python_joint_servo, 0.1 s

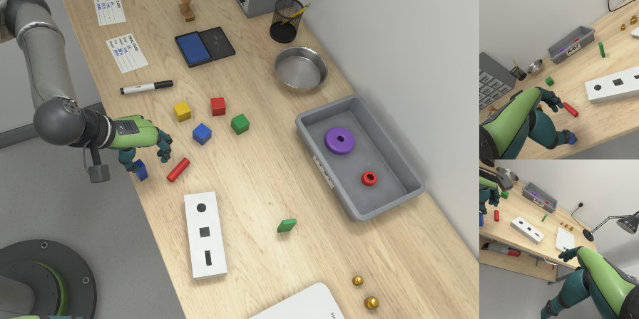R joints 76 23 -58 111 56 -96 48, 513 0 236, 0 0 -100, 90 43 0, 96, tips 15 -12 123, 24 105 124, 6 106 125, -10 40 66, -21 39 60. L joints 50 62 -50 121 -143 100 -89, 511 346 108, 8 -3 -100, -69 -72 -3, 45, tips 15 -17 124, 24 -77 126, 6 -77 125, -9 -40 65, -21 -39 59. Camera 720 47 814, -4 46 -89, 96 26 10
right.servo_j([1.329, 0.395, -1.015, 1.931, 0.973, -1.677, 0.840])
right.gripper.move(0.096)
right.move_thumb(0.015, -0.012, 0.123)
right.move_index(0.024, 0.105, 0.124)
right.move_middle(0.006, 0.106, 0.125)
right.move_ring(-0.010, 0.040, 0.066)
right.move_little(-0.021, 0.039, 0.060)
left.servo_j([0.864, 1.082, -0.866, 2.109, -2.504, 1.747, -1.559])
left.gripper.move(0.045)
left.move_thumb(0.015, -0.017, 0.124)
left.move_index(0.024, -0.077, 0.126)
left.move_middle(0.006, -0.077, 0.125)
left.move_ring(-0.009, -0.040, 0.065)
left.move_little(-0.021, -0.039, 0.059)

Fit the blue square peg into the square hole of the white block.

right.move_middle(0.005, 0.106, 0.125)
right.move_ring(-0.010, 0.040, 0.067)
left.servo_j([0.859, 1.068, -0.872, 2.132, -2.489, 1.893, -1.449])
left.move_thumb(0.015, -0.017, 0.125)
